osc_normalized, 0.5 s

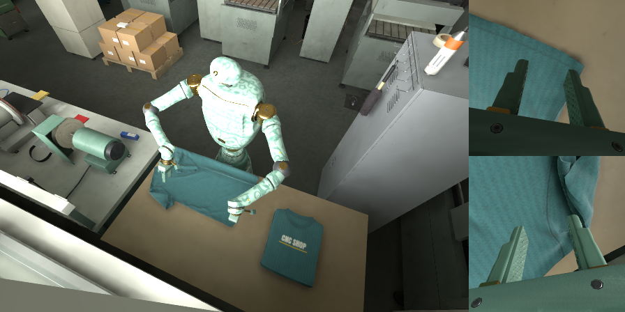R 540 -140 107, 38 6 -92, 91 15 38, 43. L 506 345 99, -15 -3 -99, 97 18 -15, 39. Base. Camera 901 549 1283, -50 -30 -81, -53 84 2

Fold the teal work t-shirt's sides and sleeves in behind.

[0.133, 0.096, -0.015, 0.030, -0.161, 0.014, 0.27, 0.100, 0.001, -0.042, -0.004, 0.049, 0.009, 0.29, 0.000, 0.000, 0.000]
